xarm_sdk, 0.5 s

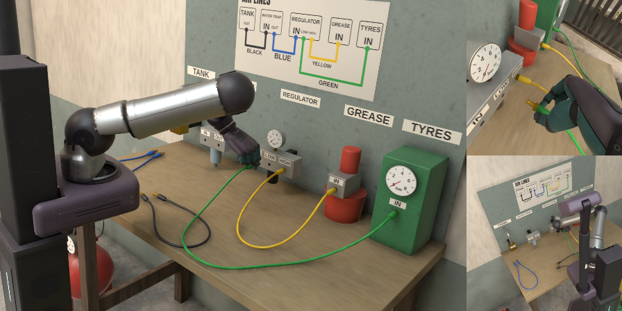R 573 -22 132, 34 5 -94, 14 -99 0, 4, tips 18 34 124, 16 60 126, 7 45 62, -10 43 56, -22 42 50. Base. Camera -359 -1001 684, 61 70 -36, 77 -64 6
arm.set_servo_cartesian([572.7, -22.4, 131.9, -180.0, -20.1, 8.0])
arm.set_gripper_position(32)
arm.move_thumb(18.4, 33.8, 124.5)
arm.move_index(15.6, 59.7, 125.5)
arm.move_middle(6.7, 45.1, 62.2)
arm.move_ring(-10.0, 43.3, 55.5)
arm.move_little(-21.8, 41.7, 50.5)
base.move(0.0, 0.0, 0.0)

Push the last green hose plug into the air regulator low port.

arm.set_servo_cartesian([596.4, -24.4, 114.0, -179.8, -20.1, 7.5])
arm.set_gripper_position(0)
arm.move_thumb(18.3, 44.1, 121.4)
arm.move_index(17.2, 48.7, 122.4)
arm.move_middle(6.6, 45.1, 63.1)
arm.move_ring(-10.2, 43.6, 55.3)
arm.move_little(-21.4, 41.7, 50.5)
base.move(0.2, 0.1, 0.0)
